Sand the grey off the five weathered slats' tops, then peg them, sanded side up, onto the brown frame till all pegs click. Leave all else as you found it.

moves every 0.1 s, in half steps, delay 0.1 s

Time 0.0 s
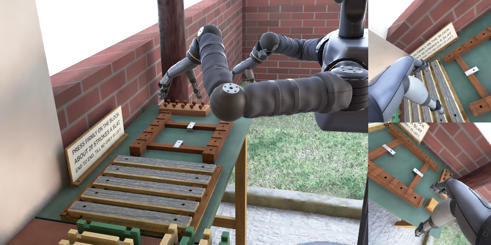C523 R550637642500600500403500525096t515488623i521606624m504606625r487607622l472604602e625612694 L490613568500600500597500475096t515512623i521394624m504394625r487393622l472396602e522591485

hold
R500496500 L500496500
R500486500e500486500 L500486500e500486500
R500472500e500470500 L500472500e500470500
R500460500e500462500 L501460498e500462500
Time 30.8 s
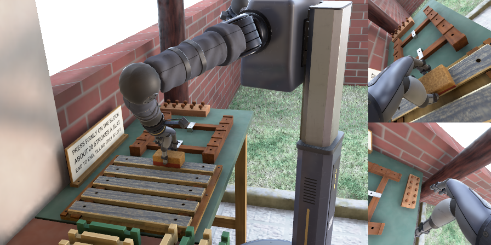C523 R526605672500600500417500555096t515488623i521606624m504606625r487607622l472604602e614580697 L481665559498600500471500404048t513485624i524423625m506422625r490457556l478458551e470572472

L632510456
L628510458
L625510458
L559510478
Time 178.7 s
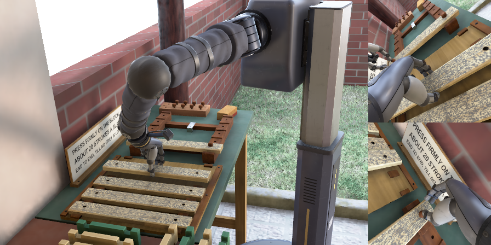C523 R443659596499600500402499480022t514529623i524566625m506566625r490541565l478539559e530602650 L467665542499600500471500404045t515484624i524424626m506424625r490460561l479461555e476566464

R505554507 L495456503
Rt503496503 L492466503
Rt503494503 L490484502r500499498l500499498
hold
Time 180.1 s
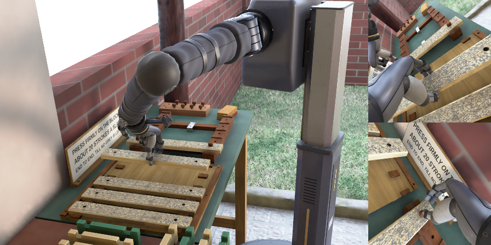C523 R443659596500600500402500480021t514530625i524566625m506566625r490541565l478539559e528600651 L466656543499600500471500404045t515484624i524424626m506424625r490457556l478459551e480564461

Rt506489502
R506544505t506488502 L495502509
R506512505 L502502531
R508486515500502500500t506487502 L511502557
R515476540500506503500 L521498579e447506549
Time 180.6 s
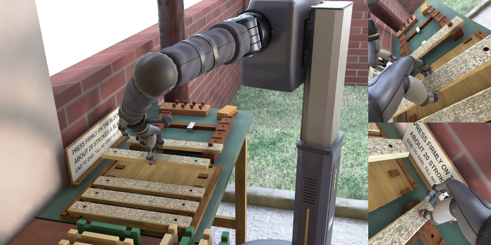C523 R443659596501600500402501480023t517528625i524566625m506566625r490541565l478539559e529600651 L467657545500600500471500404045t515484624i524424626m506424625r490457556l478459551e479564462

R527476566499510504500t497504499 L532496594
R539490590499514502500t495508499e546496569 L534494601
R539498601500514500500t495509499e553494570 L535498603
R537502604500514500500t498505499e557496566 L531500601
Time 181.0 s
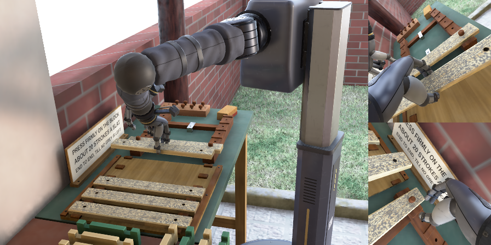C523 R449655609500600500401500487028t517523626i524566625m506566625r490541565l478539559e536599663 L472656565500600500470500404045t515484624i524424626m506424625r490457556l478459551e466566476

R538504602500514500500e558496561 L531500601
R538502602500516500500e559494557 L532498603
R538500602500516500500e559490551 L533500598
R538500602498516499500 L530510590
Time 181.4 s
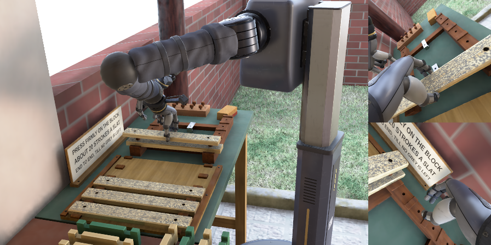C523 R457656633499600500400499499023t515528625i524566625m506566625r490541565l478539559e549598677 L479656588500600499470499405044t515484624i524424626m506424625r490457556l478459551e455571497

R538502602500516497500 L522522572
R538504602501516498500 L511532542
R539502601500516500500 L504532514
R539500601500516500500e559480533 L500518500
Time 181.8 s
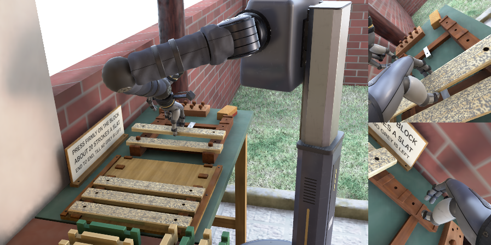C523 R465656656500600500401500511023t515528625i524566625m506566625r490541565l478539559e562596687 L484661604500600499471499404044t515484624i524424626m506424625r490457556l478459551e452579513

R538500602500514500500e552476529
R538502602500514500500
R538502602500514500500
R536502598500512500500
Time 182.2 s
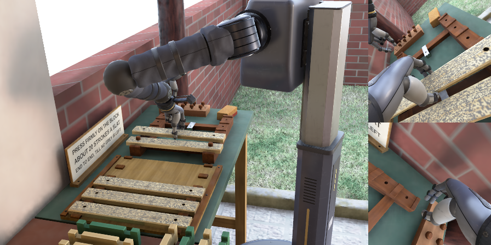C523 R474656679500600500403500522023t515528625i524566625m506566625r490541565l478539559e575592693 L484663604500600500471500404044t515484624i524424626m506424625r490457556l478459551e452580514

R533506587501510498500 L501500498
R524518561
R512522535
R505512515
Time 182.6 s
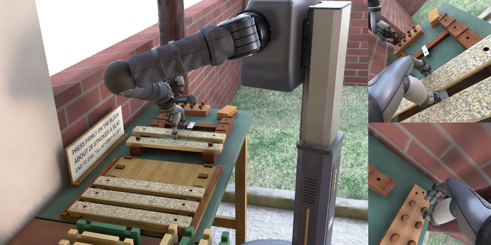C523 R481658697500600500404500529023t515528625i524566625m506566625r490541565l478539559e582590696 L484663604500600500471500404044t515484624i524424626m506424625r490457556l478459551e452580514

hold
hold
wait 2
L502498501
L506498500
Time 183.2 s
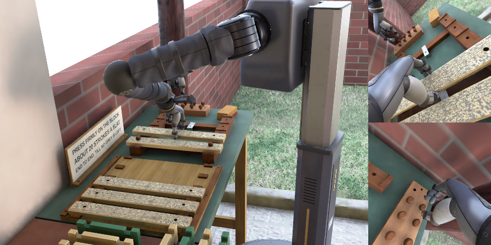C523 R482659699500600500404500529023t515528625i524566625m506566625r490541565l478539559e583590696 L484663604500600500471500404044t515484624i524424626m506424625r490457556l478459551e452580514

L507496498
hold
hold
hold
